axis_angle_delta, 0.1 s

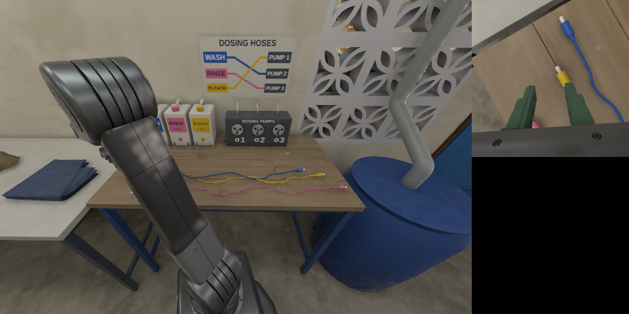R 542 315 120, 25 30 -92, 76 -65 0, 34. Base. Camera -85 -21 553, 77 -20 -61, -26 -97 0

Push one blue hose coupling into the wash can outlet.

position: 4.6 1.5 -2.1; rotation: 0.36 -0.28 0.89 9.5
base: 0.0 0.0 0.0
